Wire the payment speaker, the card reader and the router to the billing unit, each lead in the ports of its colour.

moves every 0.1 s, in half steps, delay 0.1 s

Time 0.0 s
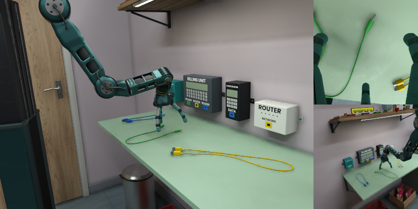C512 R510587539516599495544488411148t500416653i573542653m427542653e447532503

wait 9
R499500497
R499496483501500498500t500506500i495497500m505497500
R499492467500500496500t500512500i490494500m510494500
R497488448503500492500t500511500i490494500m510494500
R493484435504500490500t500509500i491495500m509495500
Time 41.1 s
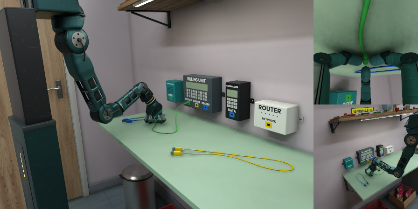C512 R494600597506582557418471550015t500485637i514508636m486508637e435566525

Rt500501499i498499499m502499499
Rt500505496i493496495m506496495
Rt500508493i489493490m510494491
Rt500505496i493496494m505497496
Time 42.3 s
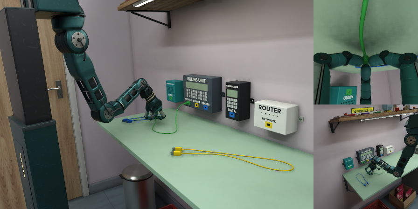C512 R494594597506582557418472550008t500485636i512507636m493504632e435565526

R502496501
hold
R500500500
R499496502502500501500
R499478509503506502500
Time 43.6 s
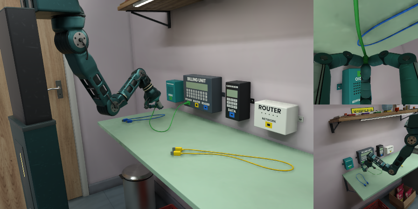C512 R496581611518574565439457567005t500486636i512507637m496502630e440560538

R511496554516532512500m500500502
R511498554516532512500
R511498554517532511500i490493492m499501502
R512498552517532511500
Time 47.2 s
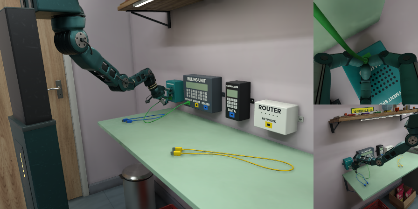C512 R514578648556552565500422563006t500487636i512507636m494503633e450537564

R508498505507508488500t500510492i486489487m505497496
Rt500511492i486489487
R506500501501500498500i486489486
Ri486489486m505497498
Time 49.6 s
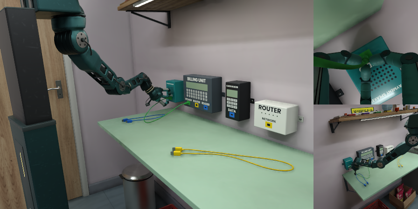C512 R514577648568538563494418557012t500482636i515509636m492504631e445541563

R487502494496492507500m494503504
R490504494497494505500m495503504
R493504496
hold
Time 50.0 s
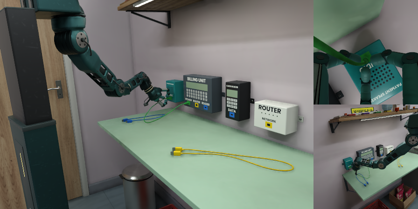C512 R511578647563543565495419558019t500481636i516509636m486508635e445543561

hold
hold
Rt500504500i497498500m503498501
R502498501499500502500t500505500i496498500
Rt500505500i496497500m504498500
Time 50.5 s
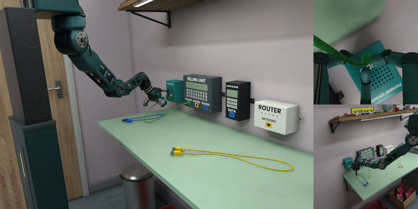C512 R511578647563543565495419558019t500482636i516509636m485509636e444543561

R502500501t500504500i496497500m505497500
R502502501t500504500i496497500m505497500
R503500502t500504500i496497500m505497500
R503498502t500504500i495497500m501500500
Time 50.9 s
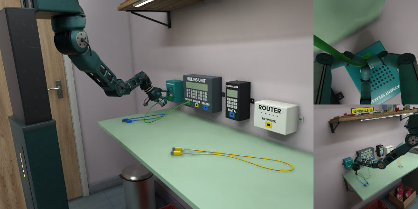C512 R511578647563544564496419559007t500488636i510506637m490506637e445542561

R508500503t500505500i500500499
R511500505t500505499i500500499
R516500505t500502498i495497497m504498497
R518500509t500503497i493496497m505497497
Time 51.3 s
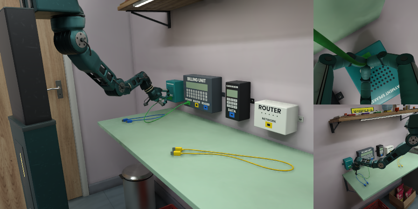C512 R511578647563544564496419559003t500492637i510506637m491505636e445542562

R522500509i492496496m506497497
R524500510m505497498
R526500511t500504498m505497498
R529502513
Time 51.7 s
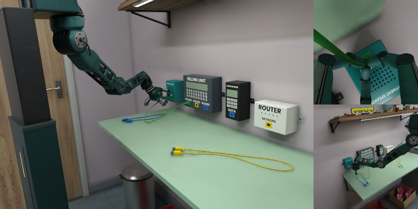C512 R512578647563544564496419559003t500491636i510506636m492504634e446541562

R531502515
R532500513t500503499i493496497m504498499
R532500513
hold
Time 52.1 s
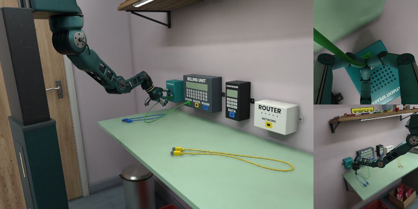C512 R512578648562544565496420559003t500491635i510506636m493504634e447540563

hold
hold
R516498505i493496498
R508498503t500502500i495497499m500500501
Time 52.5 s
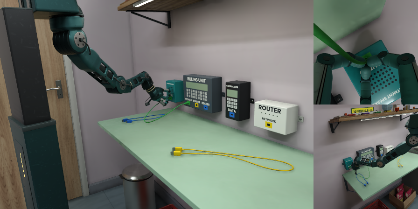C512 R513578648562544565496420559003t500490635i510506636m494504634e447539563

R505498503t500496501i501501500m495503502
R502498501t500491501i506504500m490506502
R501498498t500491501i507504501m489506503
R496500495t500494500i506504501
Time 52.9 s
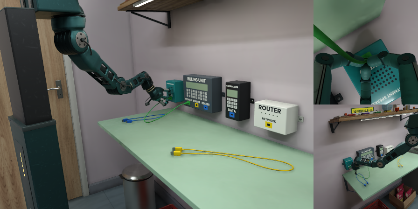C512 R514578648563543564496419559009t500486637i511507636m490506635e447540563

R489492488
R483482478i501501500m499501500
R488468455501506503500
R500464432502514504500
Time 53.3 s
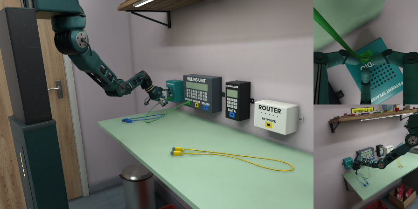C512 R512577647563544564496419559023t500480637i517510637m483510637e445543560

R522470415505524508500
R541484408505532510500
R552490405507538511500
R554494406507538511500
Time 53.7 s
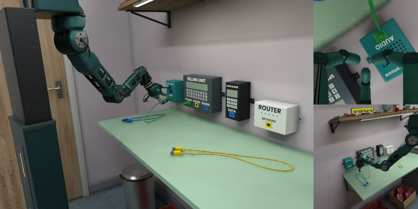C512 R513570632568545557506418557023t500480637i517510637m483510637e445550553

R554494406507538511500
R551494407507538511500
R551496407508538510500
R551500407508538510500
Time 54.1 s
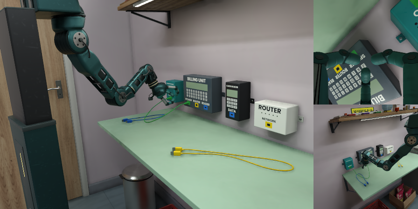C512 R525569609579549538530417546023t500480637i517510637m483510637e449552547

R551502407508538510500
R551504407508540510500
R551506407509538508500
R553506408510538506500
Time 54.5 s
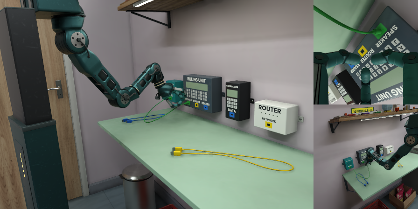C512 R536570589583553519546417531023t500480637i517510637m483510637e454552541

R551508407510538506500
R553510408510538506500
R553510408510538506500
R554510409510538506500
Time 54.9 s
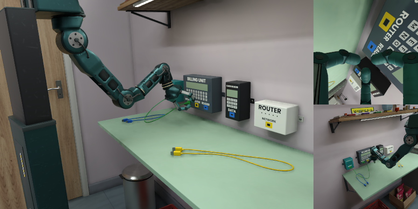C512 R546571569583556500556418510023t500480637i517510637m483510637e460552536

R552510412510538506500
R551508418508536505500
R540506435507528504500
R529504454505520503500
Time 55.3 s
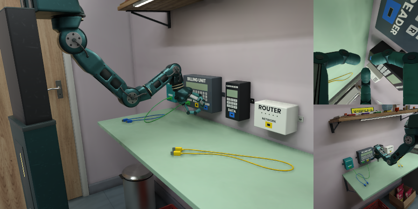C512 R557574550578560482559420489023t500480637i517510637m483510637e467549530

R515502476
hold
R499498502500500500500
hold
